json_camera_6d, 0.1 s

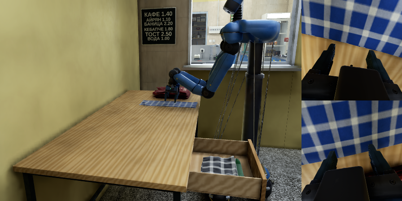R 195 -35 2180, -12 96 24, -97 -17 19, 72. L 163 -1 2042, -9 95 30, 97 15 -20, 72. Base. Camera 1359, -2 -97 -25
{"right": {"position": [0.195, -0.035, 2.180], "rotation": [-0.223, 0.212, -0.951, -0.967, -0.173, 0.188], "gripper": 0.072}, "left": {"position": [0.163, -0.001, 2.042], "rotation": [0.235, -0.273, 0.933, 0.968, 0.153, -0.199], "gripper": 0.072}, "base": [0.000, 0.000, 0.000]}

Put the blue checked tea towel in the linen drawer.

{"right": {"position": [0.196, -0.035, 2.178], "rotation": [-0.223, 0.215, -0.951, -0.967, -0.175, 0.187], "gripper": 0.072}, "left": {"position": [0.164, -0.001, 2.040], "rotation": [0.235, -0.275, 0.932, 0.968, 0.155, -0.198], "gripper": 0.072}, "base": [0.008, -0.011, -0.006]}
